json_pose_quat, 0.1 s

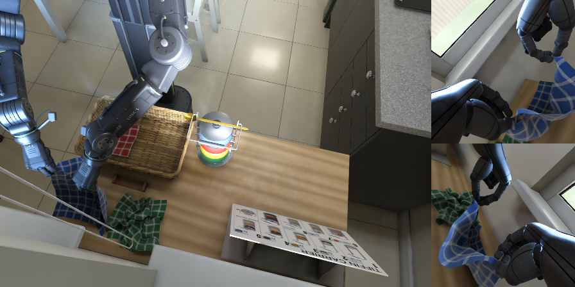R 635 -6 190, 4 2 -100, 85 53 4, 0, tips 13 36 102, 20 48 104, 5 48 104, -8 36 47, -19 35 43. L 654 125 190, 4 -2 -100, -91 42 -4, 0, tips 13 -37 102, 20 -47 104, 5 -47 104, -9 -36 47, -18 -35 43. Base. Camera 839 524 1069, -42 -5 -91, -22 97 4
{"right": {"position": [0.635, -0.006, 0.190], "rotation": [0.012, 0.486, 0.874, 0.019], "gripper": 0.000, "thumb": [0.013, 0.036, 0.102], "index": [0.020, 0.048, 0.104], "middle": [0.005, 0.048, 0.104], "ring": [-0.008, 0.036, 0.047], "little": [-0.019, 0.035, 0.043]}, "left": {"position": [0.654, 0.125, 0.190], "rotation": [0.011, -0.539, 0.842, -0.020], "gripper": 0.000, "thumb": [0.013, -0.037, 0.102], "index": [0.020, -0.047, 0.104], "middle": [0.005, -0.047, 0.104], "ring": [-0.009, -0.036, 0.047], "little": [-0.018, -0.035, 0.043]}, "base": [0.000, 0.000, 0.000]}

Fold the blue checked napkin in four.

{"right": {"position": [0.635, -0.006, 0.218], "thumb": [0.013, 0.039, 0.101], "index": [0.019, 0.048, 0.104], "middle": [0.005, 0.048, 0.103], "ring": [-0.008, 0.035, 0.047], "little": [-0.018, 0.035, 0.043]}, "left": {"position": [0.654, 0.125, 0.218], "thumb": [0.013, -0.040, 0.101], "index": [0.019, -0.045, 0.104], "middle": [0.005, -0.045, 0.103], "ring": [-0.009, -0.036, 0.046], "little": [-0.018, -0.034, 0.044]}}
